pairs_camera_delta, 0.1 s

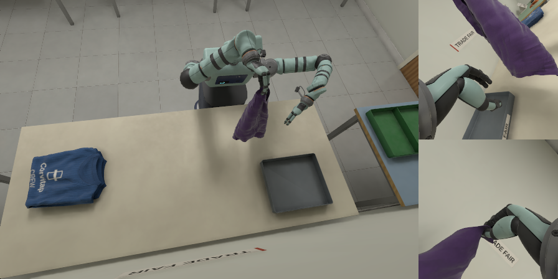R 201 -176 769, 18 90 39, 28 34 -90, 0, tips 13 35 105, 17 42 105, 5 41 105. L 422 -102 1115, -29 62 73, 57 -50 65, 40, tips 13 -13 105, 18 -66 105, 4 -66 105. Base. Camera 1202, 6 -40 -92

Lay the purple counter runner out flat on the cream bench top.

R: position x=+0 y=+0 z=+0 thumb thumb_x=+2 thumb_y=+22 thumb_z=-10 index index_x=-1 index_y=-14 index_z=-7 middle middle_x=-1 middle_y=-8 middle_z=-4 | L: position x=+14 y=-7 z=-2 rotation rx=-3.0 ry=-1.9 rz=+2.3 grip=+5 thumb thumb_x=+0 thumb_y=+2 thumb_z=+0 index index_x=+0 index_y=-3 index_z=+0 middle middle_x=+0 middle_y=-2 middle_z=+0 | base forward=+0 left=+0 turn_left=+0.0
